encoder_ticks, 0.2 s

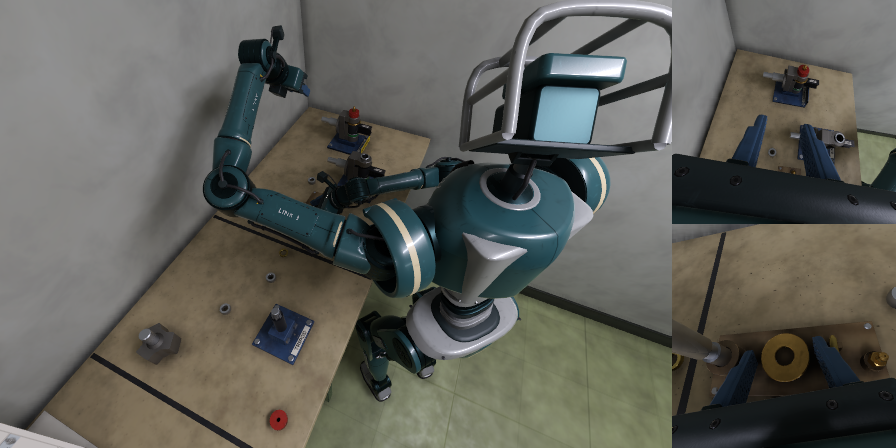R joints 55 -8 -83 82 -155 59 43, 435 246 29, 46 55 -69, 77 -64 -1, 66. L joints 103 50 -75 82 -74 72 -14, 587 203 366, 46 -54 -71, -76 -64 -1, 40. Torso joints 435. Base. Camera -191 433 819, 55 -24 -80, -40 -92 0
2673,1959,1104,2979,280,2716,2534,66,3219,2613,1193,2983,1210,2865,1884,40,435,0,0,2048

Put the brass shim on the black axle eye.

2673,1959,1104,2979,280,2716,2534,26,3219,2613,1193,2983,1210,2865,1884,40,435,0,0,2048
